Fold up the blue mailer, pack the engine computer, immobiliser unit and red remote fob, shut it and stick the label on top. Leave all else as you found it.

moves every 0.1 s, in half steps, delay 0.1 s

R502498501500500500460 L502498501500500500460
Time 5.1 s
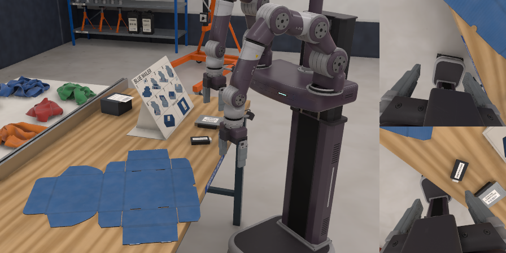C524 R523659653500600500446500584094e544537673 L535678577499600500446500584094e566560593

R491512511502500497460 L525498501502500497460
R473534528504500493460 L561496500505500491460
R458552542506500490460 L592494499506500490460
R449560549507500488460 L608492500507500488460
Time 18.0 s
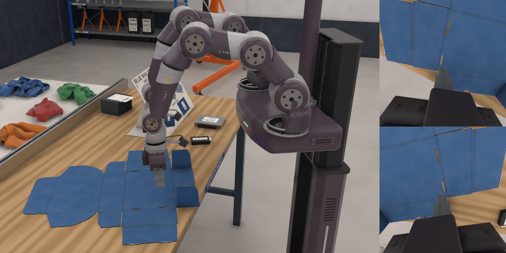C524 R466686606504600500490500599000e495566614 L473684544504600501490500599000e505566541

R414518558501500514500 L428518426498500515500
R413520559501500514500 L426518425496500514500
R411520558498500515500 L426520425496500514500
R413522555498500515500 L428522430498500515500
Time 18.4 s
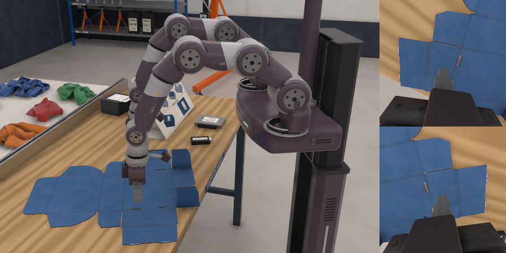C524 R447690618495600500490500599000e489574622 L457688529495600500490500600000e500574531

R424532545501500514500 L434532443498500515500
R435542531501500514500 L442542458498500515500
R451544515501500514500 L456546476498500515500
R467540504501500514500 L471542490496500514500
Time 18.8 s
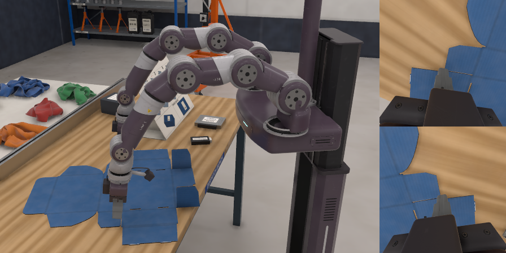C524 R431697626487599498490500599000e484586628 L442695517486599499490500600000e496586524

R484532500500500512500 L485532498
R496522500 L496522500500500504500
R501514503 L501516498
R503512502500500500500 L503510499
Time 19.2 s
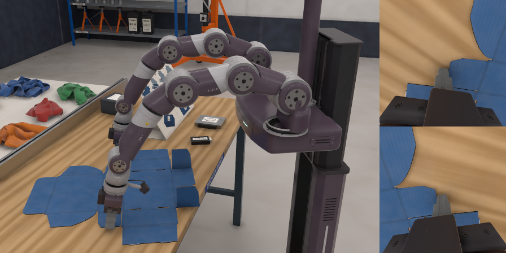C524 R426704626480598498490500599000e483594628 L438703516480598498490500600000e495594524

L502504501
L502504501
hold
hold
R504502498 L501500503
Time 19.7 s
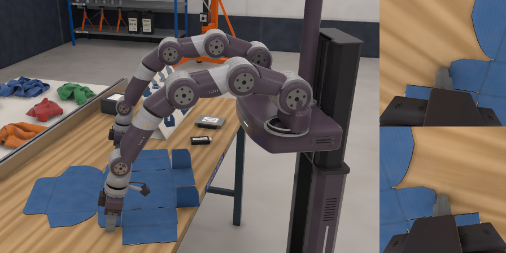C524 R426705627480598498490500599000e483595629 L438704516479598498490500600000e495595524

R503500495 L500498507
R505498491 L500496512
R506498487 L500496512
hold
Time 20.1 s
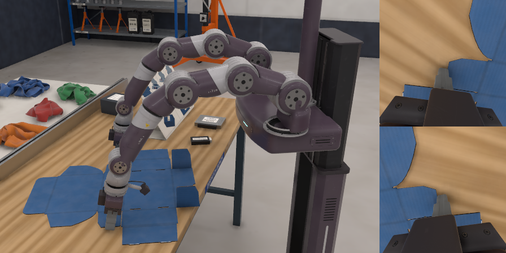C524 R426705626480598498490500599000e483595628 L437704517479598498490500600000e495595525

hold
hold
R503488495 L501488505
R503478495 L501476505
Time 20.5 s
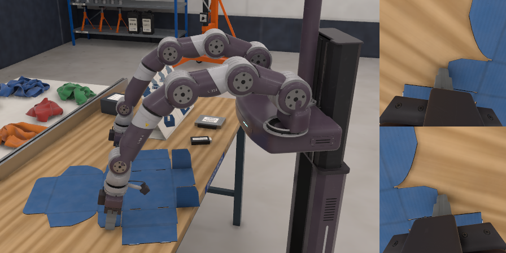C524 R426705625480598499490499599000e483594628 L437704517479598497490501600000e495595525

R503466490 L501466510
R505460489 L502460513
R504458481 L500458519
R504462481 L500462519
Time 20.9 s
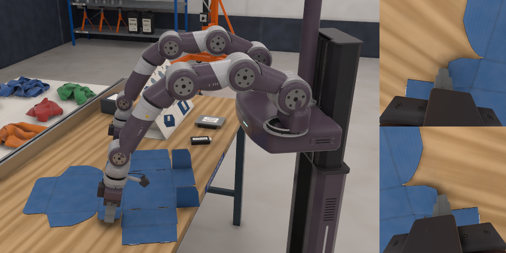C524 R427698624480598499490499599000e484589627 L437696519479598497490501600000e495589526

R502480501 L503482499
R498504522 L504506479
R497526524 L503526476
R499538513 L504540486
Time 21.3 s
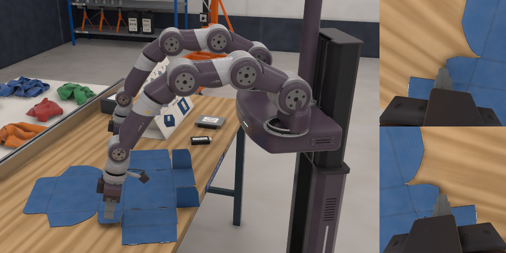C524 R426696626480598498490500599000e484586627 L437695517479598498490500600000e496587525

R502542504 L503542495
R503536499 L504534500
R502522497 L502520504
R503506495 L500508507
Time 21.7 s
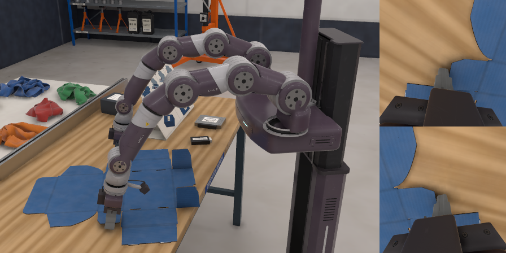C524 R426705626480598498490500599000e483593628 L438703516480598498490500600000e495594524

R505500491 L501500510
R503498490 L501498510
hold
R503498495 L501498505
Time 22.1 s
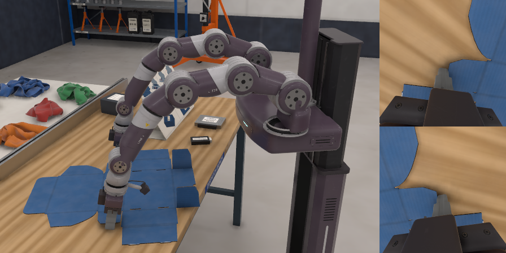C524 R426705625480598499490499600000e483594628 L437704518479598498490500600000e495595525

hold
hold
R504482493 L502482508
R503466490 L501466510
R505458484 L501456514
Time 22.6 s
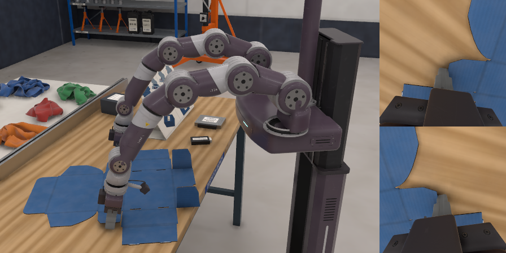C524 R426704625480598499490499600000e483593627 L437703518479598498490500600000e495594525

R505458480 L500458519
R506460475 L500460523
R504462470 L498462529
R505464465 L499464537
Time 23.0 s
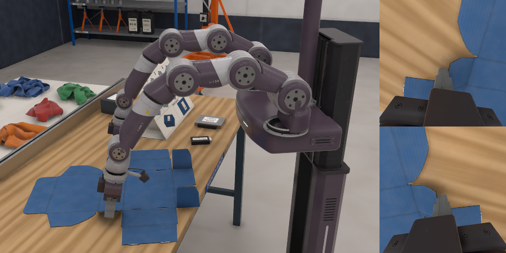C524 R427696621480598499490499600000e485586625 L437694521479598498490500600000e496586528

R505468461 L498468538
R507474458 L498476541
R506480455 L496480545
R507490453 L497490547
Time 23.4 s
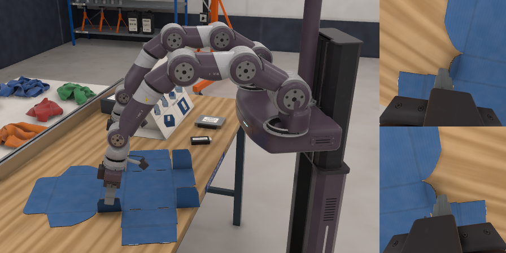C524 R428689613480598499490499599000e486581620 L436688529479598498490500600000e497581532

R507500450 L498500550
R506516443 L496516556
R507528439 L496528561
R508540444 L496540556
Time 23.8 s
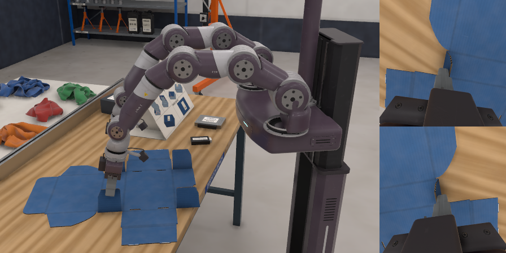C524 R429689603480598499490499599000e487582614 L435688540479598498490500600000e496582539

R506546455 L497546547
R505548465 L498548534
R505544477 L500542523
R504530486 L502528513
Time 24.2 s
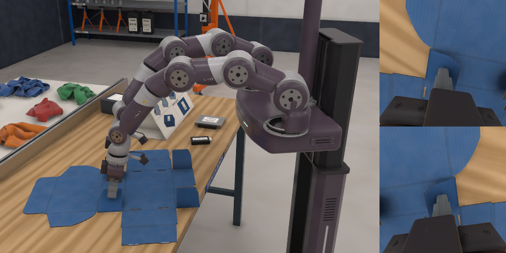C524 R429699593480598499490499600000e487591607 L434697550480598498490500600000e495592545

R503514495 L503514507
hold
R503498499 L502498501
R503472499 L502472501
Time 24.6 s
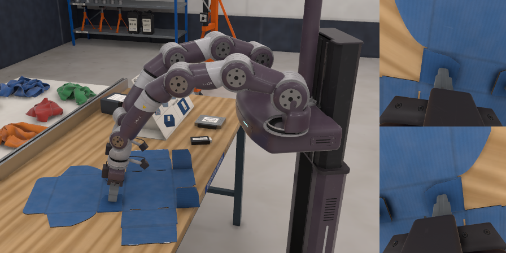C524 R430703591480598498490500599000e487595606 L434701552479598498490500600000e494595546

R506440501 L505440499
R519418519499500497500 L521418485499500497500
R537416539501502494500 L542416469500500496500
R562440552500502493500 L569440463501500494500
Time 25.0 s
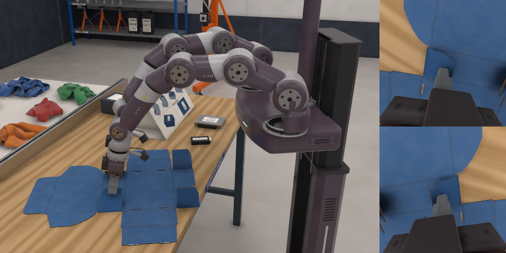C524 R431693592480598498490500599000e488584607 L435691551480598498490500600000e496585546

R582470557501500491500 L592468460501500491500
R582492569502500492500 L594490449501500491500
R572504579502500492500 L583502436501500491500
R546512594501500491500 L563512419501500491500
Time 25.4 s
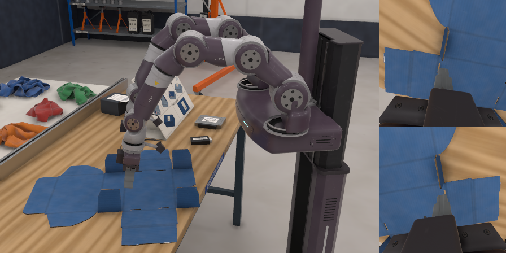C524 R445685604485599499490500600000e493570614 L452683542484599499491500600000e502570540

R524516603501500491500 L545518403499500490500
R512520608501500491500 L533520396499500490500
R511520609502500492500 L531520395501498491500
R511518609502500492500 L534518394500498493500
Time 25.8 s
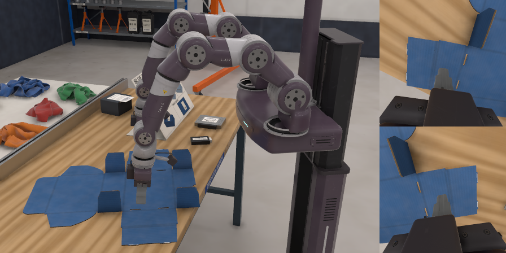C524 R452689625491600499490501599000e492570627 L462687523490599499491500600000e504570528

R512520608502500492500 L534520397500500493500
R510530595501500494500 L529530410500500493500
R508542572501500494500 L524542430500500493500
R506548541502500492500 L515550460500500493500
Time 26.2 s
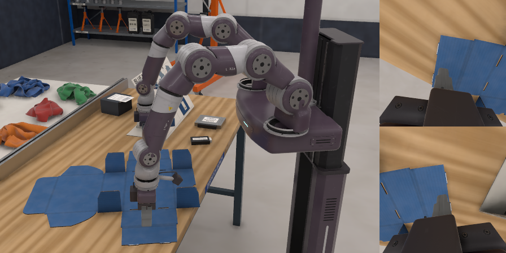C524 R454694646496600499490501599000e490575641 L468692502495600500490499600000e505575513

R504548516 L507550485499500495500
R502538504502500497500 L504538498498500496500
R502524501 L503524499
R502514501502500501500 L503514499
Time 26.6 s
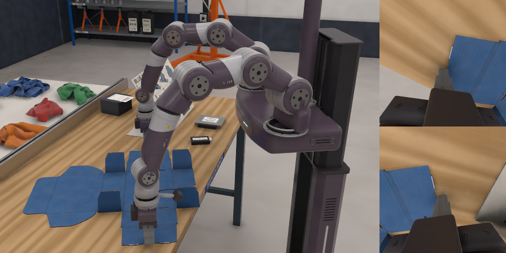C524 R454704651501600500490500599000e488585645 L470702497500600500491500600000e503585509

R503510499 L503510499
R503506499 L502506501
hold
L500500500
